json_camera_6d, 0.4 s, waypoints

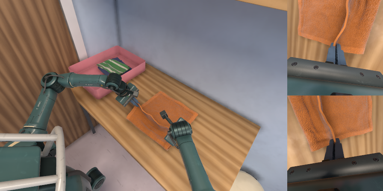R 143 172 718, 9 25 96, 63 -77 14, 3. L -38 45 833, 46 52 72, -64 76 -14, 3. Base. Camera 1475, 2 -69 -72
{"right": {"position": [0.143, 0.172, 0.718], "rotation": [-0.774, -0.591, 0.228, 0.627, -0.766, 0.143], "gripper": 0.003}, "left": {"position": [-0.038, 0.045, 0.833], "rotation": [0.623, 0.392, -0.677, -0.635, 0.759, -0.145], "gripper": 0.003}, "base": [0.000, 0.000, 0.000]}

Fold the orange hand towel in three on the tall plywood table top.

{"right": {"position": [0.149, 0.171, 0.726], "rotation": [-0.754, -0.613, 0.237, 0.656, -0.722, 0.219], "gripper": 0.000}, "left": {"position": [-0.032, 0.044, 0.843], "rotation": [0.637, 0.375, -0.674, -0.658, 0.720, -0.221], "gripper": 0.000}, "base": [0.000, 0.000, 0.000]}
